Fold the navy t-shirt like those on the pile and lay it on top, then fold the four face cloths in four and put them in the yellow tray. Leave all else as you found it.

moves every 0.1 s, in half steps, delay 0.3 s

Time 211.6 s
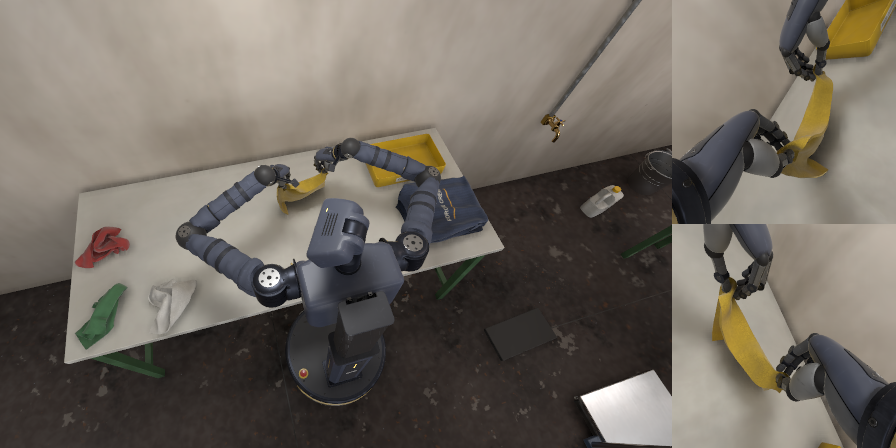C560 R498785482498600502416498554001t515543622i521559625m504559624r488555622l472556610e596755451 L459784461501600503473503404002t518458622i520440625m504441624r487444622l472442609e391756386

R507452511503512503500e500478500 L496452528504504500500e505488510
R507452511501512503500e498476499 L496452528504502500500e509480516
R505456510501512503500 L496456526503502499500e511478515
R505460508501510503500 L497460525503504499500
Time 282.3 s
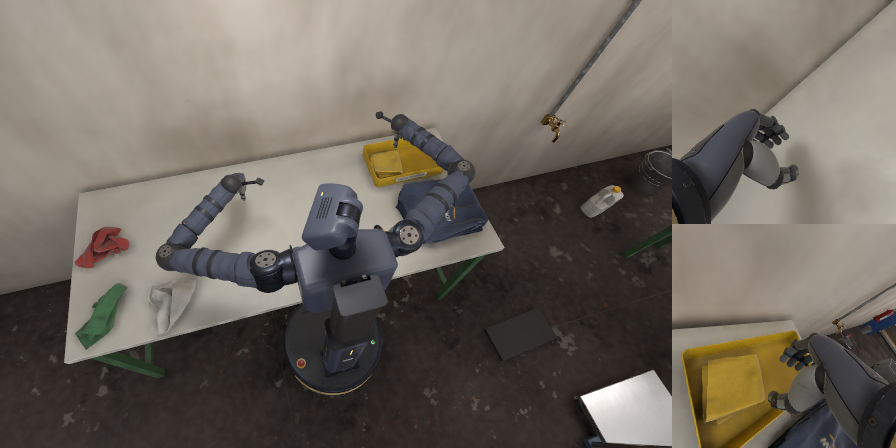C560 R583790530500600500555500583049t515515624i521579625m504579625r487579621l472582609e621739446 L414802462500600500519500402042t515482624i521424625m504424625r487424622l473422610e377761369

R474494473500478500500 L430490441500512500500
R474494473500478500500 L429490439500512500500
R474496473500478500500 L432492436500512500500
R474496473499476502500 L435492435500512500500
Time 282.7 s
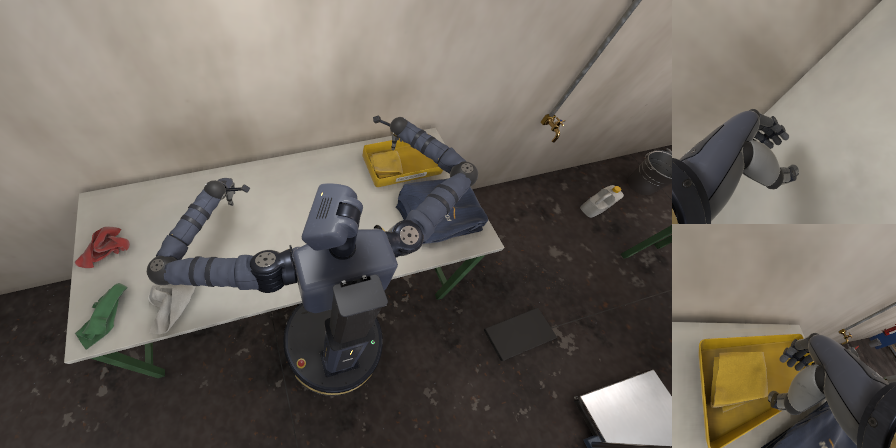C560 R578789525500600500544500590049t515515624i521579625m504579625r487579621l472582609e623739443 L402800453500600500511500401041t515482624i521425625m504425625r487424622l473423610e375757354

R474496473499476502500 L439494436500514500500t500499500
R476498472500478500500 L441496435500514500500
R476498474500478500500e508496490 L444496434498512499500
R474498473500476500500e509492488 L447498431498512499500
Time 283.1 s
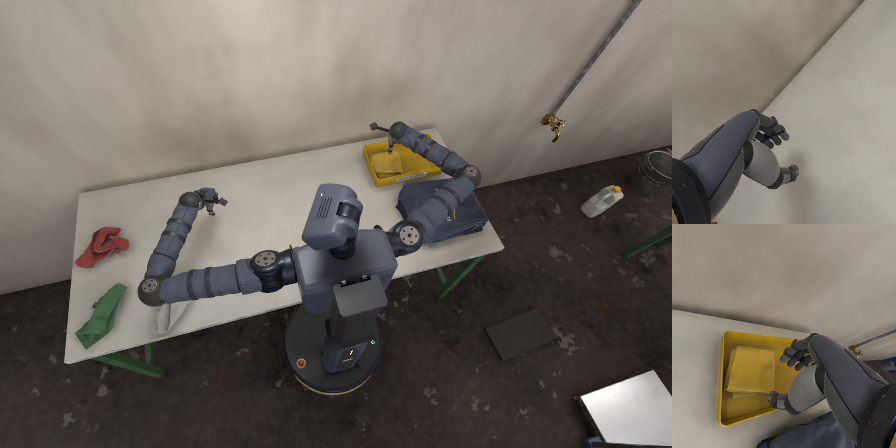C560 R573787519500600500528500596049t515515624i521579625m504579625r487579621l472582609e626740440 L387798439500600500502500400041t515482624i521425625m504425625r487425622l473423610e377750335

R476500472500478500500e511500487 L449498431500514500500
R477500470500478500500 L452498430500514500500
R476500472497476501500 L456500430500514500500e523492457
R476500472497478501500 L459500427500518500500e521500461
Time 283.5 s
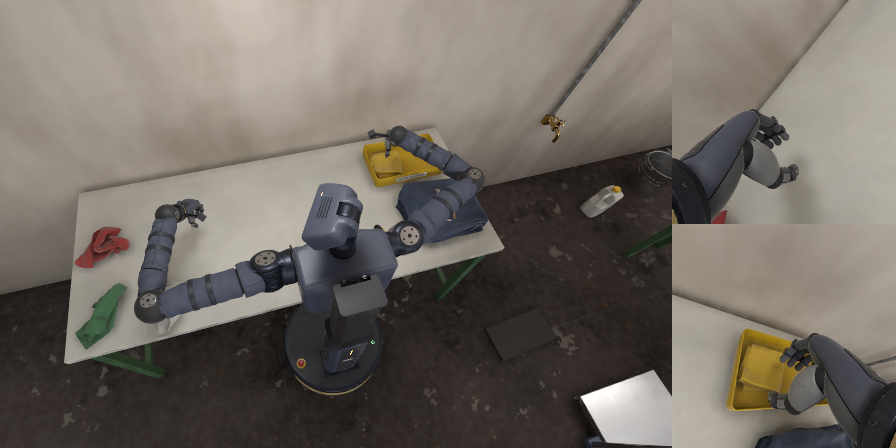C560 R567787513500600500511500599049t515515624i521579625m504579625r487579621l472582609e628739438 L375797424500600500492500400041t515481624i521425625m504425625r487425622l473423610e382744322

R475500469500478500500 L461502423500520500500
R474502467500476500500 L462504419500522500500
R474504467500478500500 L466506414500522500500
R474504467500478500500 L469506413500522500500
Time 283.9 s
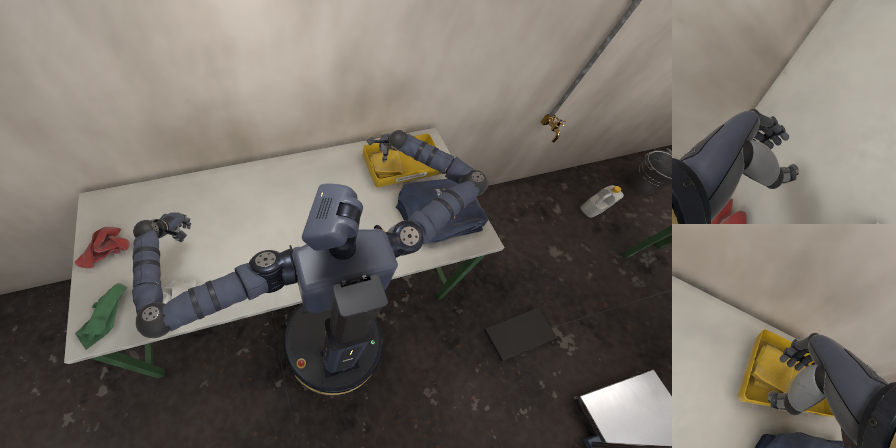C560 R562787507500600499494501600049t515515624i521579625m504579625r487579621l472582609e630740436 L365797409500600501481501402040t515481624i521425625m504425625r487425622l473423610e387741312

R477504465500478500500 L469506411500522500500
R476504467499478502500 L473508408501522498500
R474504467499476502500 L475510407501522498500
R478504468500476500500 L476512410500522500500
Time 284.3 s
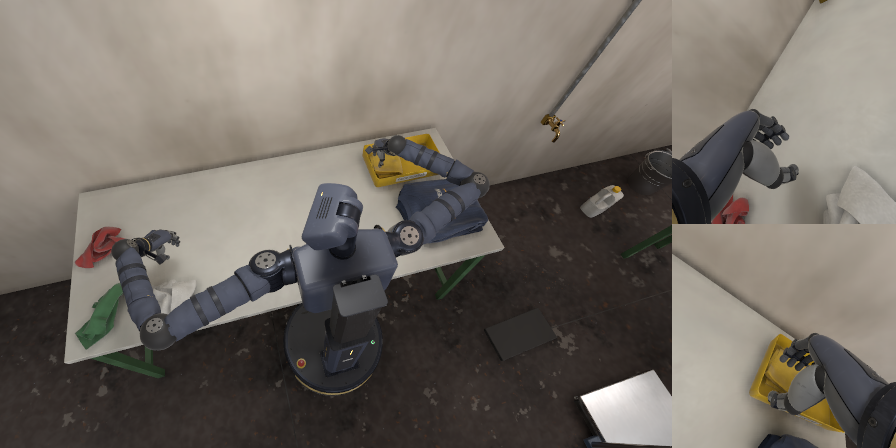C560 R556788500500600500476500597049t515515624i521579625m504579625r487579621l472582609e632741434 L357798390500600501465501406040t515481624i521425625m504425625r487425622l473423610e392741305

R480504469500478500500 L478512410500522500500
R481504471500478500500 L480514413500522500500
R484504475500478500500 L481516416500520500500
R485504477498478499500 L483518421498520499500
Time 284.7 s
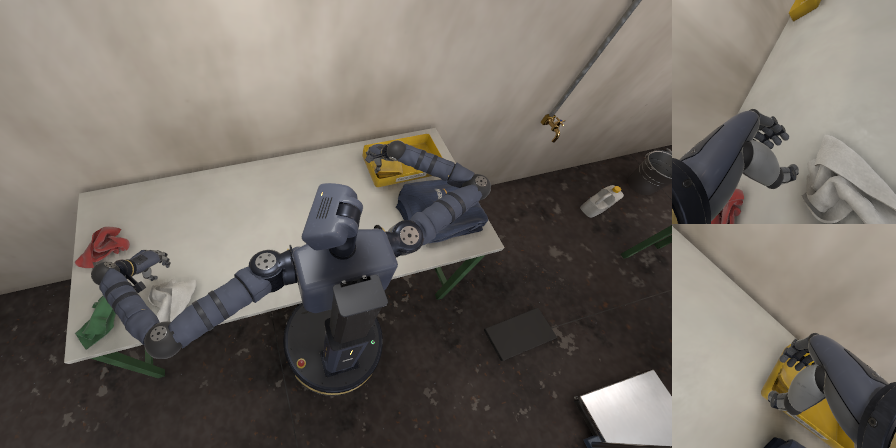C560 R551788492500600500460500591049t515515624i521579625m504579625r487579621l472582609e633742432 L352800370501600503450503414040t515481624i521425625m504425625r487425622l473423610e395742300

R488502481498480499500 L486520424498520499500
R490500486500484500500 L488532431500520500500
R492500486499488502500 L488546436500516500500
R493500489499490502500 L490556443498514499500
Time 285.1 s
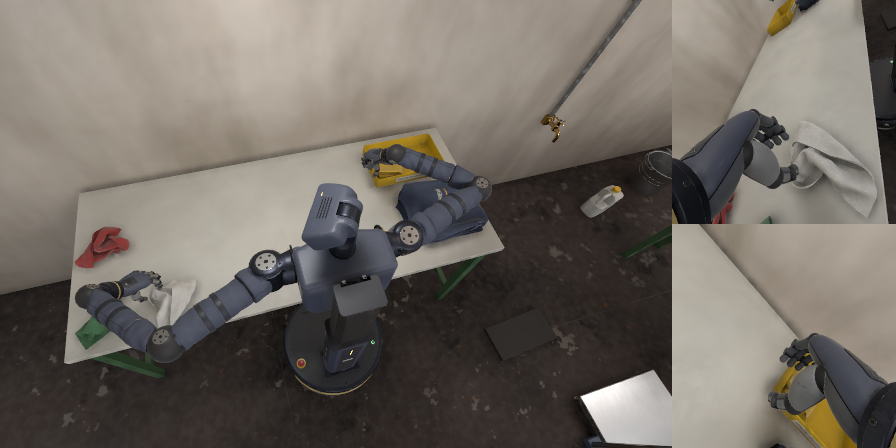C560 R547789486500600500445500583049t515515624i521579625m504579625r487579621l472582609e634743431 L348803351502600503437504423040t515481624i521425625m504425625r487425622l473423610e397744298

R495500492500492500500 L493558450498512499500
R496500494500494500500 L495548462500510500500
R498500495500496500500 L497534473500508500500
L499516487
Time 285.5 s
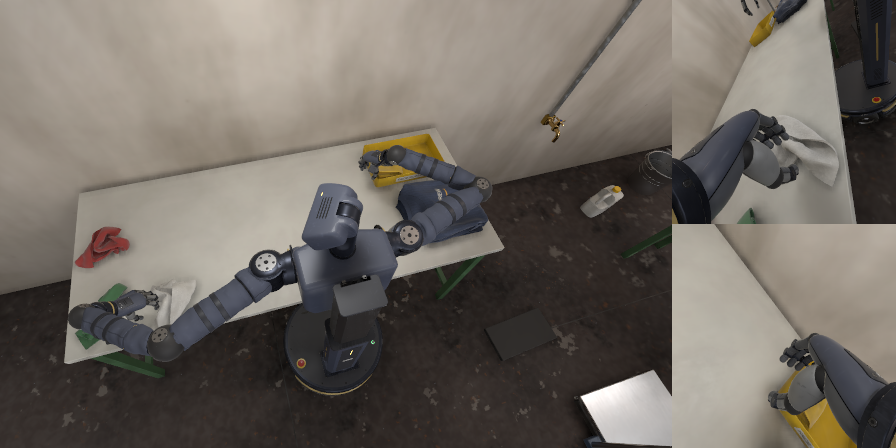C560 R545789483500600500436500577049t515515624i521579625m504579625r487579621l472582609e634743431 L345813337503600503427504431040t515481624i521425625m504425625r487425622l473423610e395747300

hold
L500500500
hold
hold
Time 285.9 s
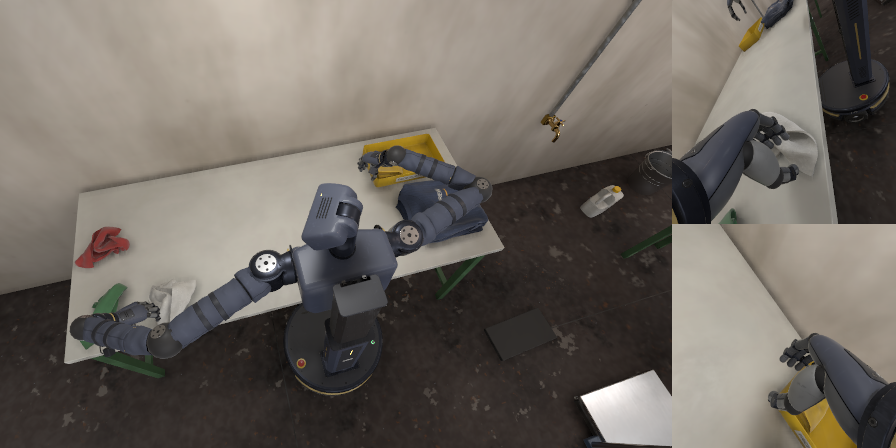C560 R545789482500600500434500575049t515515624i521579625m504579625r487579621l472582609e634743431 L345821331503600503423505436040t515481624i521425625m504425625r487425622l473423610e393749302

L502506501
L502514501t500501500l500499500
L501522503
L503528503i500499500m500499500r500499500
L503532503t500501500
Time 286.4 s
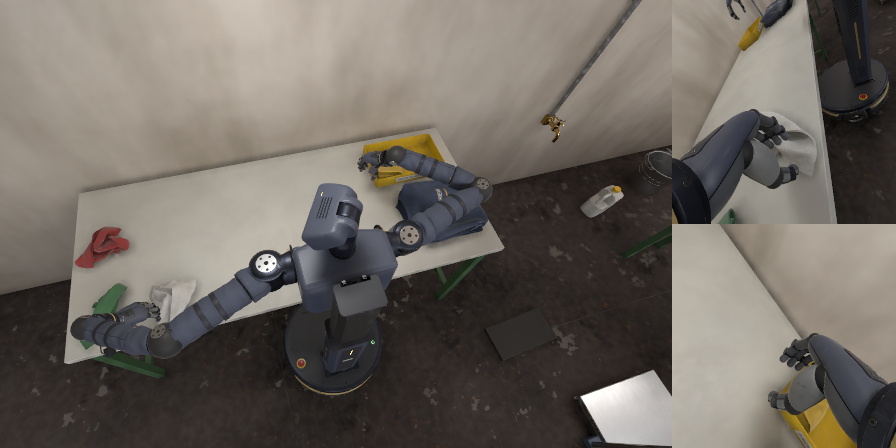C560 R545789482500600500434500575049t515515624i521579625m504579625r487579621l472582609e634743431 L345822331503600503424504436040t515481624i521425625m504425625r487425622l473423610e393749302

L503534503t500501500i500498500m500498500r500498500l500499500
L503534503
L503530503
L503524503
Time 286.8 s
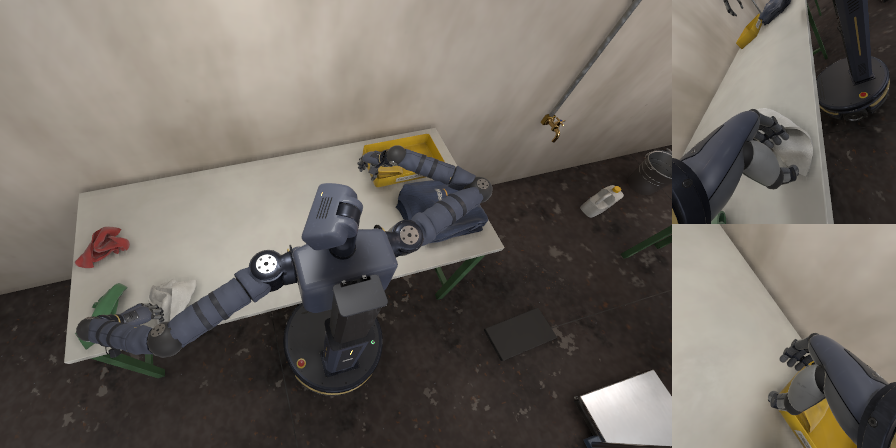C560 R545789482500600500434500575049t515515624i521579625m504579625r487579621l472582609e634743431 L345828331503600503424504436042t515482624i521425625m504424625r487424622l473422610e393751303

L502516501
L500508500
hold
hold
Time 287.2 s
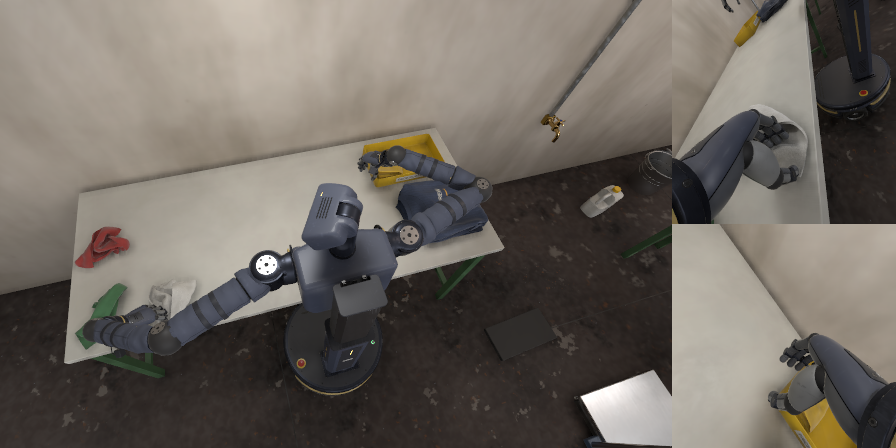C560 R545789482500600500434500575049t515515624i521579625m504579625r487579621l472582609e634743431 L346834332503600503424504436044t515482624i521423625m504423625r487423622l473421610e391754304

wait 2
L502504501
hold
L500502500
L500502500
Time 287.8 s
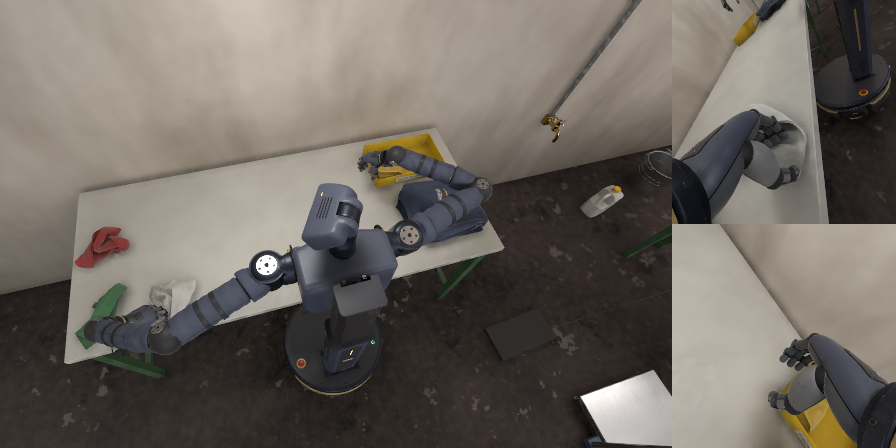C560 R545789482500600500434500575049t515515624i521579625m504579625r487579621l472582609e634743431 L346835332503600503424504436044t515482624i521423625m504423625r487423622l473421610e391754305

L500504500
L500504500
L500504500t500501500
hold
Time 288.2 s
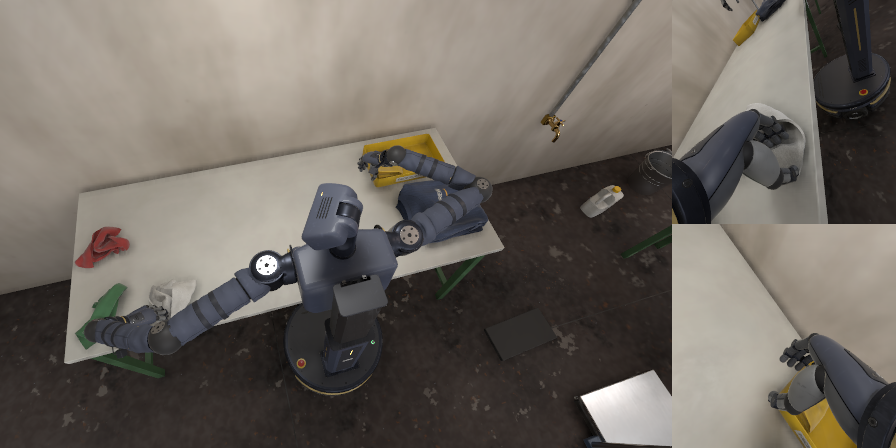C560 R545789482500600500434500575049t515515624i521579625m504579625r487579621l472582609e634743431 L346836332503600503424504436044t515482624i521423625m504423625r487423622l473421610e391754305

Lm501500500
L500504500t500497500i500502500r500506500l500505500
Lt501490499i500505500m500502500
Lt501484497i500508499m500504499
L500506500t501483497i500509499m500505499r500503500l500503500
Lt501487497i500508498m500506499r500504500l500504500
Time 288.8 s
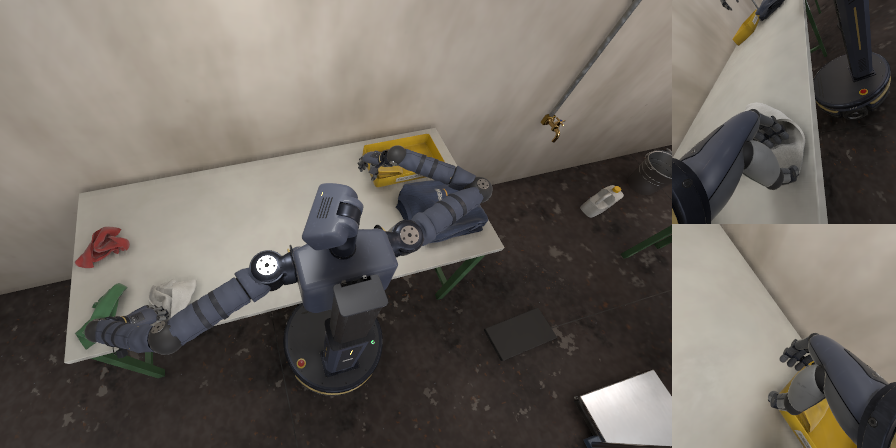C560 R545789482500600500434500575049t515515624i521579625m504579625r487579621l472582609e634743431 L346836332503600503424504436043t515482624i521424625m504423625r487425622l473424610e391755305

Li500507499m500505500r500504500l500504500
Lt500499500i500504499r500505500l500504500
Lt499503502i500501501r500504500l500504500
L499504497t499505503i500499501r500504500l500504500
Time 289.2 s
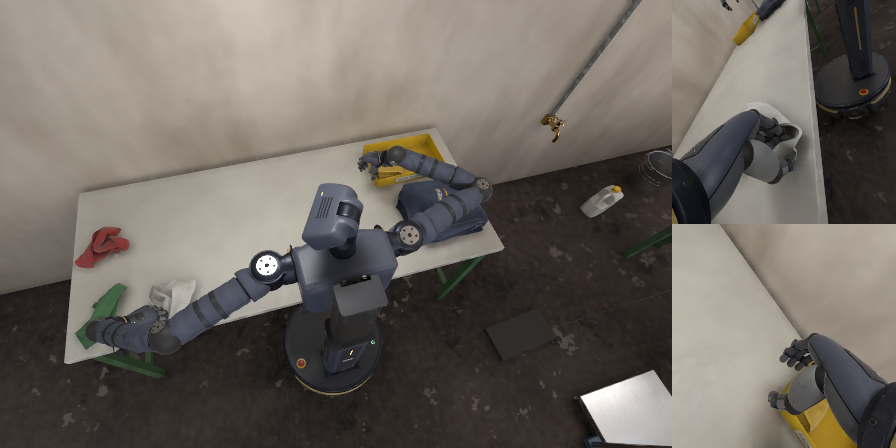C560 R545789482500600500434500575049t515515624i521579625m504579625r487579621l472582609e634743431 L346837332503600503424504436017t516464621i521433624m504430624r487431622l473429610e391755305

Lt499506502m500500501
L501506498m500501501r500503500l500503499
Lt500504501
Lt500504501l500501500
